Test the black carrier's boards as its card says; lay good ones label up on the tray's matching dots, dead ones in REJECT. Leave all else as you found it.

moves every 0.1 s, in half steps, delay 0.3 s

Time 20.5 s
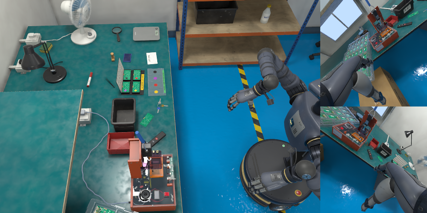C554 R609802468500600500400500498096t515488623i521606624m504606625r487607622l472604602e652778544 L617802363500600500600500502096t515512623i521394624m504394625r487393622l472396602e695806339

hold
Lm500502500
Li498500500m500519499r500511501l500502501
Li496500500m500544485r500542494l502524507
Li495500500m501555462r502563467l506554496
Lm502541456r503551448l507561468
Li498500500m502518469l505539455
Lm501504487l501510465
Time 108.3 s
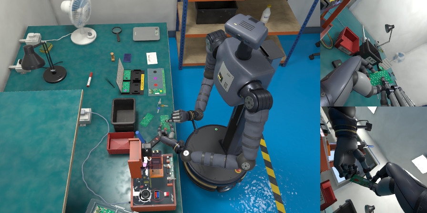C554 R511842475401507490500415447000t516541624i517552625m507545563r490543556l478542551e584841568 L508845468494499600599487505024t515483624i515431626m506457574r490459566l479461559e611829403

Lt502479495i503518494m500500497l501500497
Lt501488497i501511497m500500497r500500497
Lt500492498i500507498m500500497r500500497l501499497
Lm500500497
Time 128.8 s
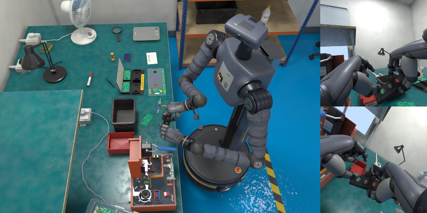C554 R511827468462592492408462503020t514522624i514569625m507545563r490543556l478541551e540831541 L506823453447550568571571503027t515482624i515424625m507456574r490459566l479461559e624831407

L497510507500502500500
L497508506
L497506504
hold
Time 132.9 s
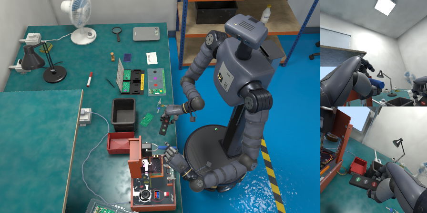C554 R508835467463592486408465517020t514523624i514569625m507545563r490543555l478541551e545834543 L512800412453524585548587502031t514487625i515424625m507456574r490459566l479461559e614827401

R484540499482516497500e516506503 L460436498500500467500t501491499
R484540499482518497500e515506505 L451442499500500469500t500490499
R484540499484516497500 L443450497502498470500t500490499
R484540499484516497500 L438456496502498468500t499490499
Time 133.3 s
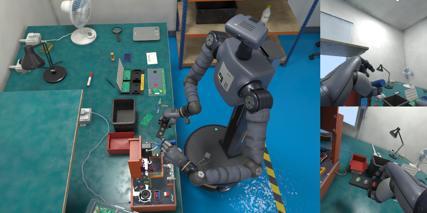C554 R505843466463591479410471532020t514523624i514569625m507545563r490543555l478541551e550836544 L507786412460534585567574502031t516487625i515424625m507456574r490459566l479461559e613815387

R486540497483516495500 L432466495502498468500
R484540497483516495500 L428476494502498470500t498491499
R484540497484516497500 L429490497501500474500t497492499
R484542499484516497500 L433500497501500476500t496492499
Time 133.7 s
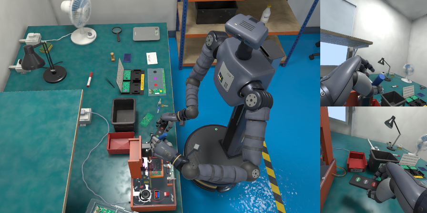C554 R502851466463589474413477545020t514523624i514569625m507545563r490543555l478541551e553837544 L496777412468541585581559503028t517483624i515424625m507456574r490459566l479461559e605805380

R484540497484516497500e509502496 L442506497500498480500t495494499
R484540497485516495500 L450510496499498484500t494495499
R484540497483516495500 L458514496498500487500
R486542497483516495500 L466512496500500490500t493497499
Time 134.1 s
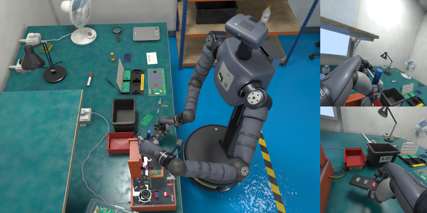C554 R499861465462586467420487558020t514523624i514569625m507545563r490543555l478541551e557838543 L481774411476545586591541504024t518479624i515424625m507456574r490459566l479461559e587794379

R486542497484516497500 L484504487t493498499
R488540498486514497500e494498497 L505494473t493499499
R493536497492508498500e483496503 L526488452498500500500t493498499
R496528499496504499500e483496503 L542490443
